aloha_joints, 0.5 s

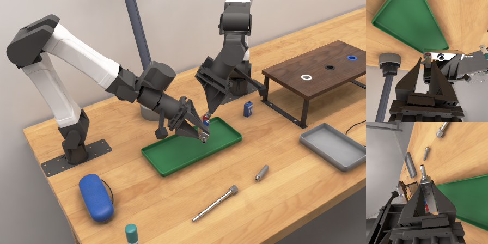R joints 60 -15 149 -9 98 -98, 301 -14 107, 53 64 -56, -16 -57 -80, 22. L joints 43 -10 116 57 58 -88, 242 61 127, -17 -56 -81, 73 -63 28, 27. Camera 997 -481 767, -70 41 -59, 54 84 -5
[0.746, -0.182, 2.018, 1.000, 1.017, -1.533, 0.36, 1.052, -0.269, 2.595, -0.156, 1.717, -1.715, 0.29]

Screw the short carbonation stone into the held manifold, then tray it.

[0.688, -0.018, 1.865, 1.030, 1.003, -0.578, 0.36, 1.052, -0.269, 2.595, -0.156, 1.717, -1.715, 0.15]
